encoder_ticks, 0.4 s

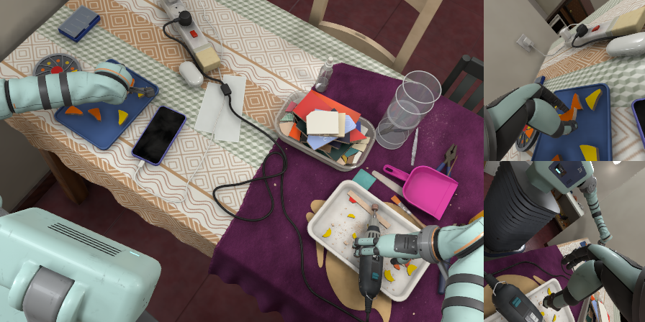R joints 101 69 -96 68 -61 103 40, 550 -275 171, 1 12 -99, -45 89 11, 61, tips 12 3 105, 18 76 105, 3 76 105. L joints 46 73 -40 103 71 -102 122, 550 421 43, 0 -1 -100, -63 -77 0, 8, tips 13 -25 104, 12 -56 105, 5 -36 57. Torso joints 170. Base. Camera 126 -202 1155, 38 23 -90, 63 -77 7
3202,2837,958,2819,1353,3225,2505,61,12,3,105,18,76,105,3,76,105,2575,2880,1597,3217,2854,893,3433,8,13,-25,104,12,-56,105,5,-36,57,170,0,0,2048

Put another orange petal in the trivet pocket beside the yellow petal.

3202,2837,958,2819,1353,3225,2505,61,12,2,105,18,77,105,4,76,105,2578,2880,1597,3218,2859,889,3435,0,13,-29,104,13,-51,105,5,-36,57,170,0,0,2048
